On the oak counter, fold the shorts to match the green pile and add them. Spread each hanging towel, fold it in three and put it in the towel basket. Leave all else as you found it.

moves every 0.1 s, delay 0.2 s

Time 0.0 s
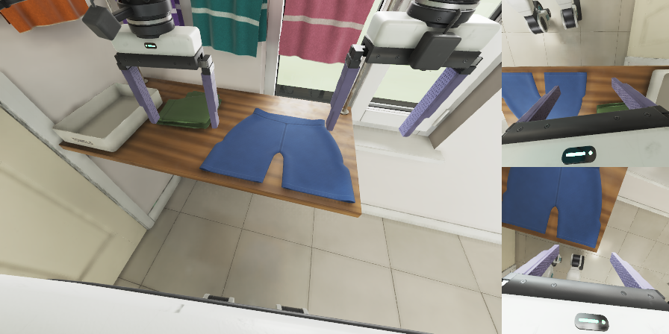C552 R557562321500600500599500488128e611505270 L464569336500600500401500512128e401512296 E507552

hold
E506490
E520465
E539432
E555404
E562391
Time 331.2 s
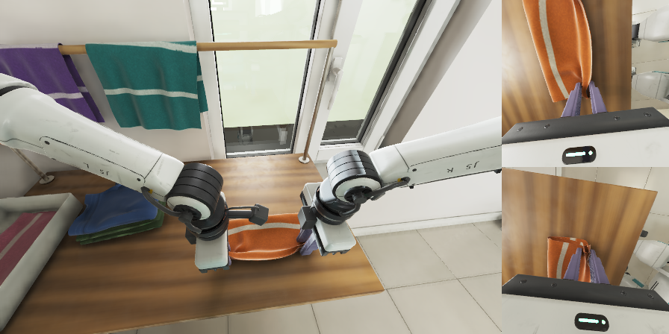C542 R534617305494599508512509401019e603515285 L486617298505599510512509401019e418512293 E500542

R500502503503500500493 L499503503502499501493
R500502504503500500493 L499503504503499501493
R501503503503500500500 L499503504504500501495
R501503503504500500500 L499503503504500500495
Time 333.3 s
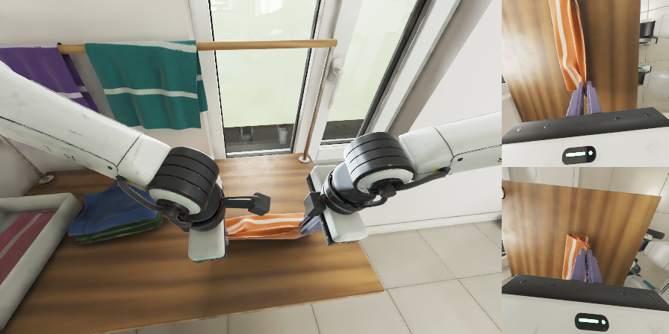C542 R533604309491597523511524404004e607508279 L485604304504597525513524404008e417503288 E500542

hold
hold
R501494504501500500500 L499494502
R500487507502500500500 L498487505502500501500
R500479511503501500500 L497479508503500501500
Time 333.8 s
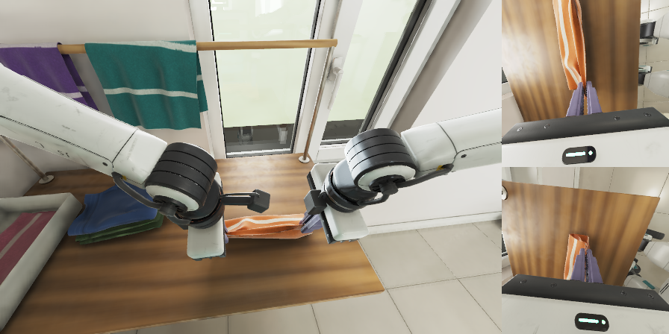C542 R533603309491597523512524404004e607508279 L485603304504597525513524404008e416502287 E500542

R499473514504501499500e499487493 L497473510503500500500
R499471516504500500500e498486492 L497471512504499501500
R500473517503500500500e500490493 L498473511
R502476519503499500500 L501476509502498502500
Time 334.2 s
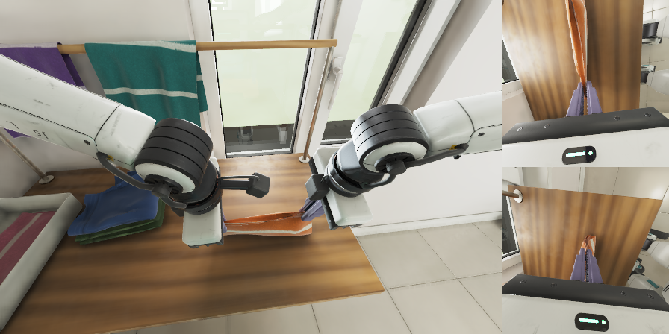C542 R532593315490596528511529405004e607503276 L484593308504596529512529405008e413497283 E500542

R504479520502497501500 L504479509503496502500
R508480523502494501500 L509481509503494502500
R511481526503492501500 L514481510502491502500e523486499
R513482528503490500500 L517481511502489501500
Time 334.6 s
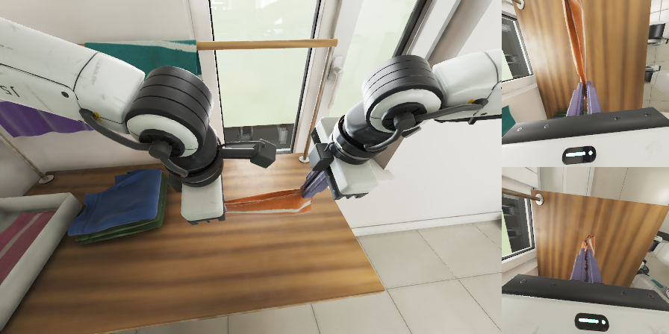C542 R533582323487595530514532406004e610503273 L486582312500594533516533407008e417493281 E500542

R515481529503488500500 L519481512503488501500
R515482529503488500500 L521482511503487501500
R516483528503488500500 L523483511502487501500
R516485527503488500500 L522485511502487501500
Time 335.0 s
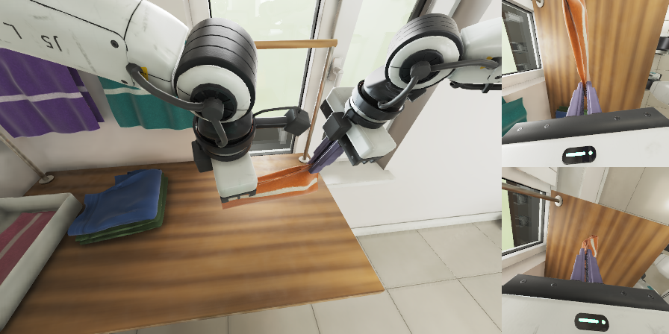C542 R539573336480593531531536412004e614506272 L495573317492593536533537413006e430488282 E500542

R515487525503488500500 L521486510503488501500
R513488522503489500500 L519488508502489500500
R511490518503491500500e499500501 L516491506502491500500
R508494513502494500500e499499501 L511494504502493500500
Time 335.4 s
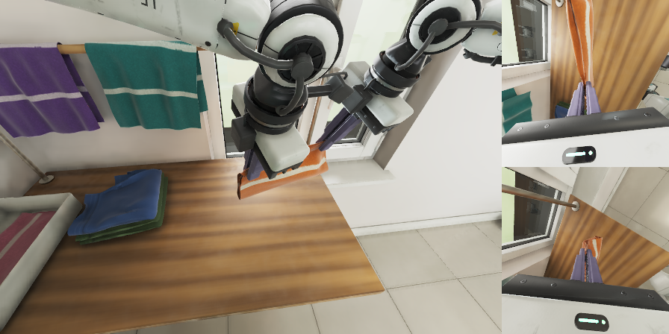C542 R545568346474592530545539419004e615510272 L503567321485592537546539420006e443487282 E500542

R506496508502497499500 L506496502501495500500
R503498504501499499500 L503499501
hold
hold
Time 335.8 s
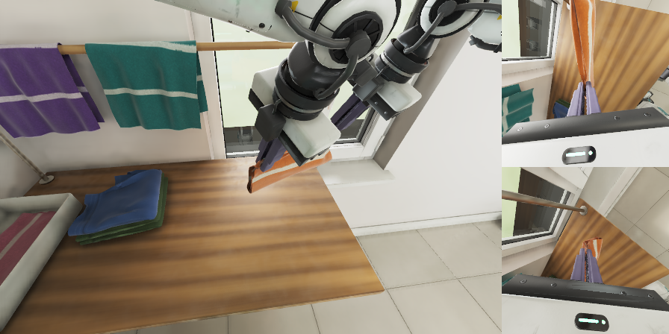C542 R548565351472591530551540424004e614510273 L508565323482591537553540426006e449487281 E500542

hold
L499500500
hold
hold
